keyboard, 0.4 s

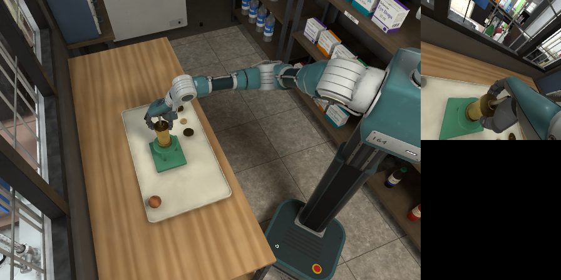R -196 874 711, 0 100 -1, -99 1 15, 51, tips 16 14 124, 24 80 125, 6 81 125, -10 42 57, -22 41 51. Base. Camera 1861, -1 81 59, 100 1 0

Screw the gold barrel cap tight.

> a2 e39 x15
